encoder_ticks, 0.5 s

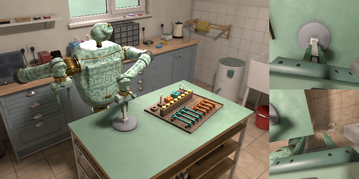R joints 151 86 -118 125 161 -139 94, 332 -394 248, -1 0 -100, 2 -100 0, 60. L joints 112 -3 -110 78 134 -88 101, 472 -66 111, 0 0 -100, 0 -100 0, 17. Torso joints 309. Base. Camera 1488 -743 904, -71 53 -47, 60 80 -1
3765,3028,709,3473,3880,467,3112,60,3318,2015,802,2932,3567,1052,3199,17,309,0,0,2048

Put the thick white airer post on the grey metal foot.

3764,3028,709,3473,3880,467,3112,60,3310,2014,798,2930,3557,1059,3198,0,309,0,0,2048
